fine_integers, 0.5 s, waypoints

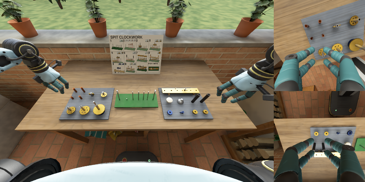R 360 -407 207, 0 0 -100, 0 100 0, 26, tips 19 -21 131, 19 21 131, -19 21 131, -19 -21 131. L 448 417 161, -1 0 -100, -27 -96 1, 20, tips 19 17 131, 19 -19 130, -19 -19 130, -19 19 130. Base. Head 0 52. Camera 128 0 550, 61 0 -79, 0 -100 0
35984,-40664,20716,1,-31398,-6,2586,1858,-2084,13096,1857,2122,13066,-1857,2122,13066,-1857,-2122,13066,44773,41687,16096,31078,-4288,-122,1992,1857,1705,13055,1857,-1906,13042,-1857,-1907,13042,-1857,1907,13041,0,0,0,5,9067

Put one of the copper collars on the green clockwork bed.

35967,-40660,20718,1,-31404,4,2901,1858,-2265,13130,1857,2261,13138,-1857,2262,13138,-1857,-2261,13138,46191,45560,6565,30805,-6046,-86,2193,1857,1886,13156,1857,-1935,13134,-1857,-1936,13134,-1857,1936,13133,-9,15,0,-2,9067
